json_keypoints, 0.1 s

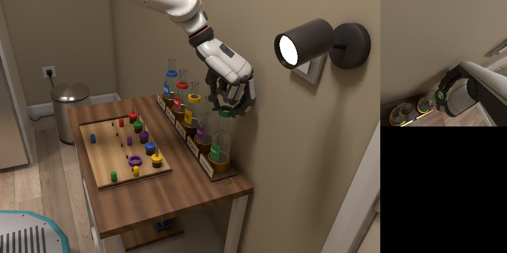R 795 -272 225, 0 0 -100, 71 -71 0, 34, tips 20 38 177, 34 93 178, 9 93 177, -15 61 79, -31 59 73. Base. Camera 364 -945 690, 36 75 -56, 91 -40 5
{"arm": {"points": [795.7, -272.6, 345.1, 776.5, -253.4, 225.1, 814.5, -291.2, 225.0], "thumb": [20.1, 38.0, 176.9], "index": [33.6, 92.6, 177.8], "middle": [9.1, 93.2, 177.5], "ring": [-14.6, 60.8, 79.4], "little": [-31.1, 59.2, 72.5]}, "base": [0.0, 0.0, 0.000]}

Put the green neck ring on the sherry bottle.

{"arm": {"points": [794.4, -270.9, 335.6, 780.5, -256.7, 215.7, 808.1, -284.2, 215.6], "thumb": [22.1, 47.0, 174.9], "index": [33.1, 88.5, 176.8], "middle": [9.0, 89.4, 176.1], "ring": [-14.2, 60.6, 79.4], "little": [-30.3, 59.1, 72.6]}}
